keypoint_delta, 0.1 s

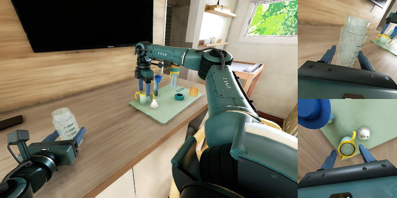R -24 262 570, -1 100 0, 48 0 -88, 70. L -266 288 292, -12 17 98, 99 1 12, 68. Base. Head -49 29. Camera 336, 0 48 88, 100 0 0

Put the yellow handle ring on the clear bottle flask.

R500500500510500482491500518 L500500500473500496527500503
